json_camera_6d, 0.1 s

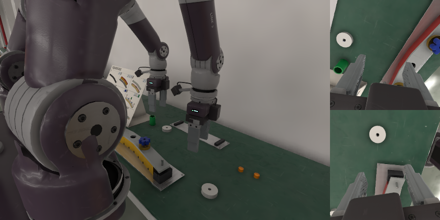R 96 87 529, -3 93 37, -52 31 -80, 68. L -31 -17 784, -2 93 36, -52 29 -80, 68. Base. Camera 453, 2 -93 -37
{"right": {"position": [0.096, 0.087, 0.529], "rotation": [0.855, 0.212, -0.473, -0.518, 0.305, -0.799], "gripper": 0.068}, "left": {"position": [-0.031, -0.017, 0.784], "rotation": [0.855, 0.204, -0.477, -0.518, 0.294, -0.803], "gripper": 0.068}, "base": [0.000, 0.000, 0.000]}

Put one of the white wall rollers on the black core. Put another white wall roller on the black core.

{"right": {"position": [0.096, 0.089, 0.531], "rotation": [0.873, 0.201, -0.445, -0.488, 0.311, -0.815], "gripper": 0.068}, "left": {"position": [-0.030, -0.016, 0.790], "rotation": [0.873, 0.193, -0.449, -0.488, 0.301, -0.820], "gripper": 0.068}, "base": [0.000, 0.000, 0.000]}
